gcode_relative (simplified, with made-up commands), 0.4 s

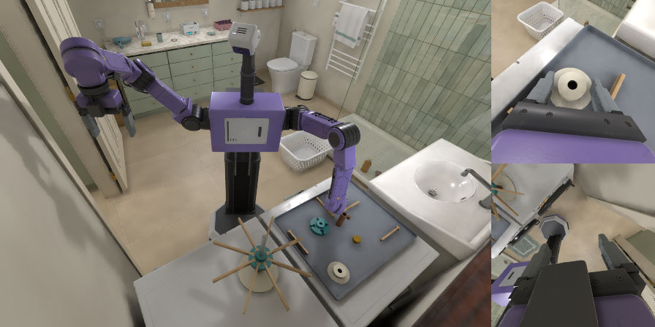R 431 -413 581, 0 0 -100, 0 -100 0, 94. L 264 484 30, -65 44 -61, 56 83 0, 69. Base. Camera 1013 -67 1022, -71 6 -70, 4 100 4

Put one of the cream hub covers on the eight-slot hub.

T2 G91 G1 X-0.1 Y0.0 Z5.7 A0.1 B0.1 C0.0 S41.1
